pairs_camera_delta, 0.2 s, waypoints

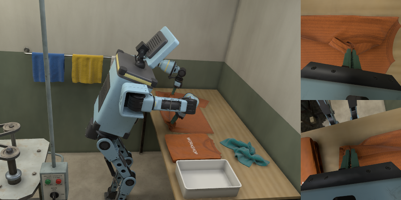R 167 166 2107, -53 77 34, -16 -49 86, 4. L 198 -62 2457, -35 84 41, 10 -40 91, 4. Base. Camera 1981, 11 -87 -47

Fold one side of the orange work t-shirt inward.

R: position x=+5 y=+8 z=+6 rotation rx=-0.4 ry=-0.6 rz=+1.1 grip=-2 | L: position x=+13 y=+19 z=+13 rotation rx=-0.5 ry=+1.8 rz=+0.5 grip=-1 | base forward=+0 left=+0 turn_left=+0.0
